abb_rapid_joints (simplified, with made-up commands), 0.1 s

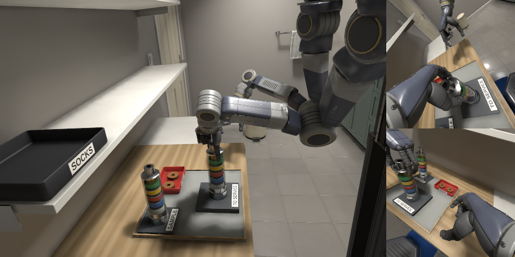R joints 61 0 -20 102 43 -93 -37, 378 -266 179, -8 42 -91, 98 20 0, 45, tips 15 6 125, 15 87 125, 6 44 74, -10 40 66, -21 39 59. L joints -64 35 66 90 5 -98 -78, 430 -24 206, 1 -1 -100, -19 98 -1, 51, tips 25 -14 124, 23 -81 125, 4 -79 126, -10 -43 56, -22 -42 51. Torso joints 756. Base. Camera 346 735 632, 18 -90 -40, -98 -15 -10
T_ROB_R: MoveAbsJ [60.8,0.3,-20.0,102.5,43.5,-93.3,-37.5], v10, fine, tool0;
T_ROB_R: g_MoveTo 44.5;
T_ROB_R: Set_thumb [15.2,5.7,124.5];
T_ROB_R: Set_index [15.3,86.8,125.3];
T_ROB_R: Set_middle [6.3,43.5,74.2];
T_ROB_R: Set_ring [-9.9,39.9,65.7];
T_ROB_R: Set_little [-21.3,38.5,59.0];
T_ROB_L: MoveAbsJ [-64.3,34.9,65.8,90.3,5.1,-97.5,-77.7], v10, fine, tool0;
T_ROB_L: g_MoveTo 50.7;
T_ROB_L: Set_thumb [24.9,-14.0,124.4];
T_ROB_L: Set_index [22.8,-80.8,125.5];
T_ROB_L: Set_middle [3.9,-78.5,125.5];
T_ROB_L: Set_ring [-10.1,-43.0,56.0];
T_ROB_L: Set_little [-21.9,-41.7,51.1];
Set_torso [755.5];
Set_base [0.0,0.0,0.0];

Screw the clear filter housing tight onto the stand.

T_ROB_R: g_MoveTo 44.1;
T_ROB_R: Set_thumb [15.7,5.3,124.5];
T_ROB_R: Set_index [15.3,87.0,125.3];
T_ROB_R: Set_middle [6.3,43.6,73.8];
T_ROB_R: Set_ring [-9.9,39.8,65.7];
T_ROB_R: Set_little [-20.8,38.6,58.9];
T_ROB_L: MoveAbsJ [-63.9,35.0,65.5,90.0,5.4,-98.4,-78.6], v20, fine, tool0;
T_ROB_L: g_MoveTo 35.7;
T_ROB_L: Set_thumb [13.7,-31.5,121.4];
T_ROB_L: Set_index [22.9,-70.8,124.5];
T_ROB_L: Set_middle [5.4,-70.1,123.5];
T_ROB_L: Set_ring [-10.6,-42.4,55.6];
T_ROB_L: Set_little [-21.5,-41.7,51.1];
Set_base [0.1,0.0,0.0];
